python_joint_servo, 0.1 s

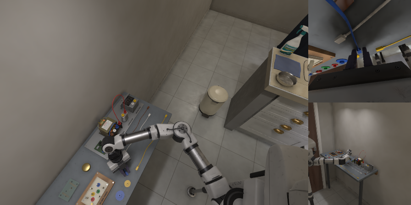R joints 47 90 -93 85 121 -100 68, 708 16 16, -48 26 -83, -47 -88 -1, 18. Torso joints 606. Base. Camera 575 115 960, 15 -53 -84, -92 -38 7
arm.servo_j([0.817, 1.566, -1.628, 1.487, 2.111, -1.739, 1.188])
arm.gripper.move(0.018)
torso.move(0.606)
base.move(0.000, 0.000, 0.000)

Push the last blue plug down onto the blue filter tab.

arm.servo_j([0.818, 1.565, -1.629, 1.489, 2.109, -1.736, 1.188])
arm.gripper.move(0.000)
